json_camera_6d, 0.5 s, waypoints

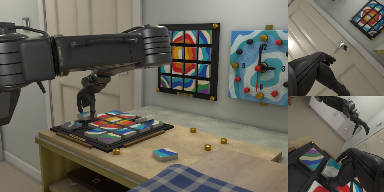R -201 61 1073, 1 98 21, -73 -14 67, 30, tips 11 10 104, 13 67 105, 6 38 53, -9 36 47, -18 35 43. L -402 -60 1322, 48 58 66, -47 80 -36, 81, tips 13 10 103, 18 -89 104, 3 -90 105, -11 -90 102, -24 -88 86. Base. Camera 344, -1 -98 -21
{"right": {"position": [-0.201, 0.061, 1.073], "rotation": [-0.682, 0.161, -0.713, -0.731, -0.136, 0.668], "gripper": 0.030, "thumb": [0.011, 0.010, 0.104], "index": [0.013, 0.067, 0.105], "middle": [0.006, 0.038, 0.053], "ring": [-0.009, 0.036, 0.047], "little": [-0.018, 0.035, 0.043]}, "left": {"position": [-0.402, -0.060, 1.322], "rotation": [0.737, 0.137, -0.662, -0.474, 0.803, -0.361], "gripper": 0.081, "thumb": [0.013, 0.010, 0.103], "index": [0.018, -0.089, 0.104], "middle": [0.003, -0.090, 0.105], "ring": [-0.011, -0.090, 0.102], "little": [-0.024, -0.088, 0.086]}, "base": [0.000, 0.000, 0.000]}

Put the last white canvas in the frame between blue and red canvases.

{"right": {"position": [-0.201, 0.075, 1.074], "rotation": [-0.693, 0.156, -0.703, -0.720, -0.140, 0.679], "gripper": 0.015, "thumb": [0.013, 0.023, 0.103], "index": [0.014, 0.055, 0.103], "middle": [0.006, 0.038, 0.053], "ring": [-0.009, 0.037, 0.046], "little": [-0.018, 0.035, 0.043]}, "left": {"position": [-0.401, -0.060, 1.321], "rotation": [0.737, 0.138, -0.662, -0.475, 0.803, -0.361], "gripper": 0.081, "thumb": [0.013, 0.010, 0.103], "index": [0.018, -0.089, 0.104], "middle": [0.003, -0.090, 0.105], "ring": [-0.011, -0.090, 0.102], "little": [-0.024, -0.088, 0.086]}, "base": [0.000, 0.000, 0.000]}
